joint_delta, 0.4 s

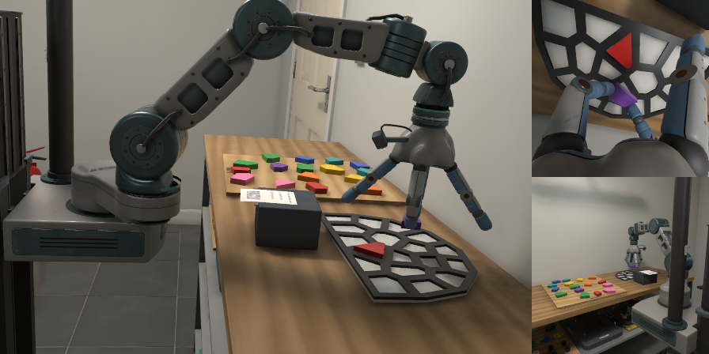R joints 59 -48 34 69 -2 77 -69, 602 -219 78, 0 1 -100, 50 87 0, 38, tips 0 -27 158, 117 0 144, 0 30 157, -117 0 145. Torso joints 518. Base. Camera 187 -1038 359, 17 95 -26, 98 -15 9

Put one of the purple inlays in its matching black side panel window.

R550483501557507440432485t500503499i500500499m500496498r499500500 B500500500
